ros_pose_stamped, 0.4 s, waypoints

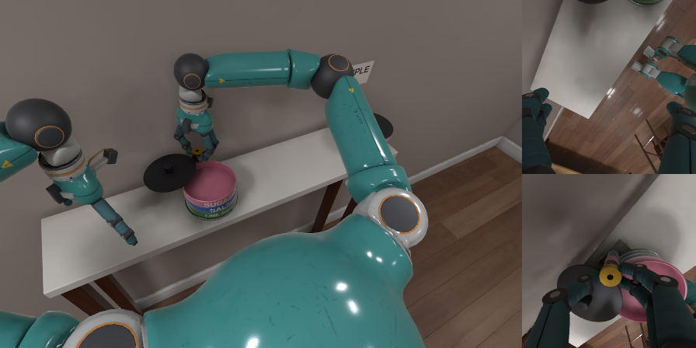R 517 -17 111, 6 6 -100, -72 -69 -8, 23, tips 0 -19 146, 12 22 147, -12 19 148. L 374 227 150, -1 1 -100, -87 -50 0, 126, tips 0 88 137, 12 -87 138, -12 -87 138. Base. Camera -36 116 651, 56 -35 -75, -47 -88 6
right_pose: {position: {x: 0.5169, y: -0.0168, z: 0.1111}, orientation: {x: -0.919, y: 0.391, z: -0.015, w: 0.037}}
right_gripper: {position: 0.0227}
right_thumb: {thumb_x: 0.0000, thumb_y: -0.0195, thumb_z: 0.1462}
right_index: {index_x: 0.0115, index_y: 0.0220, index_z: 0.1468}
right_middle: {middle_x: -0.0115, middle_y: 0.0187, middle_z: 0.1478}
left_pose: {position: {x: 0.3735, y: 0.2269, z: 0.1505}, orientation: {x: -0.865, y: 0.502, z: 0.004, w: 0.001}}
left_gripper: {position: 0.1261}
left_thumb: {thumb_x: 0.0000, thumb_y: 0.0881, thumb_z: 0.1369}
left_index: {index_x: 0.0115, index_y: -0.0868, index_z: 0.1381}
left_middle: {middle_x: -0.0115, middle_y: -0.0868, middle_z: 0.1382}
base: {forward: 0.0000, left: 0.0000, turn_left: 0.000}

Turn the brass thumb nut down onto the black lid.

right_pose: {position: {x: 0.5187, y: -0.0177, z: 0.1091}, orientation: {x: -0.672, y: 0.739, z: -0.029, w: 0.027}}
right_gripper: {position: 0.0070}
right_thumb: {thumb_x: 0.0000, thumb_y: -0.0113, thumb_z: 0.1417}
right_index: {index_x: 0.0115, index_y: 0.0127, index_z: 0.1441}
right_middle: {middle_x: -0.0115, middle_y: 0.0121, middle_z: 0.1438}
left_pose: {position: {x: 0.3738, y: 0.2274, z: 0.1499}, orientation: {x: -0.865, y: 0.501, z: 0.004, w: 0.001}}
left_thumb: {thumb_x: 0.0000, thumb_y: 0.0881, thumb_z: 0.1367}
left_index: {index_x: 0.0115, index_y: -0.0869, index_z: 0.1380}
left_middle: {middle_x: -0.0115, middle_y: -0.0869, middle_z: 0.1381}
base: {forward: -0.0003, left: 0.0000, turn_left: 0.000}
